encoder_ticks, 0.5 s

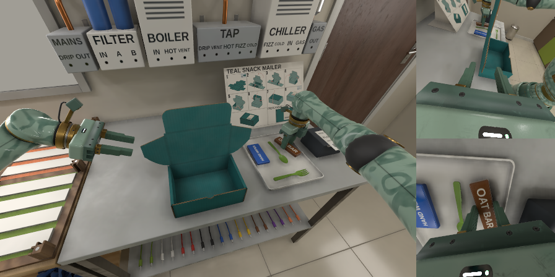R joints 73 39 -51 37 92 -102 7, 603 -486 802, 1 0 -100, 28 -96 1, 34. L joints 72 44 -59 85 -77 77 -86, 554 118 983, -2 -89 -45, -100 0 4, 44. Torso joints 272. Base. Head -14 42. Camera 175 -20 1314, 72 -18 -67, -24 -97 0
2877,2490,1471,2467,3099,888,2131,34,2866,2550,1373,3012,1174,2924,1069,44,272,0,0,2048,1890,2527

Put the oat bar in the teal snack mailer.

2893,2523,1483,2540,3139,806,2200,28,2866,2550,1373,3012,1175,2924,1069,44,272,0,0,2048,1890,2527
